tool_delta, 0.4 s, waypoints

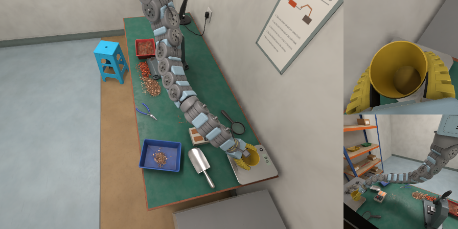R 396 737 209, 79 54 -29, -47 23 -85, 70. Base. Camera 844, 3 85 52, 100 -3 0

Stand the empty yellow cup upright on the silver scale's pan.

R502487551496497472494 B500500500
